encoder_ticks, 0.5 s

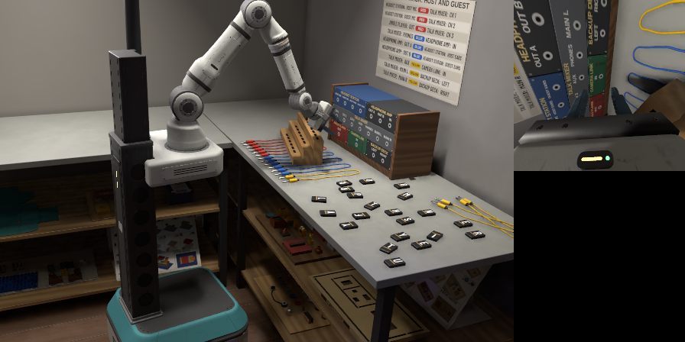R joints 14 33 123 -24 -32 -80, 663 -104 154, 82 2 -57, -57 -4 -82, 44. Torso joints 519. Base. Camera -636 -1766 796, 46 81 -38, 88 -48 3
2211,2421,3449,1772,1682,1142,44,519,0,0,2048

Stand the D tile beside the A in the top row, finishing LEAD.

2396,2458,3393,1295,1763,937,44,519,0,0,2048
